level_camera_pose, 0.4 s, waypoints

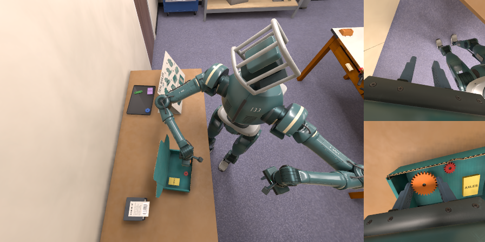R 1 1062 265, 0 100 0, -12 0 -99, 53. L 399 879 103, 0 100 0, -34 0 94, 36. Base. Camera 1135, -3 88 47, 100 3 0
R500765316500600500488500401053 L600720276500600500466500594036 B500500500

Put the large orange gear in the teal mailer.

R500779316500600499488499401067
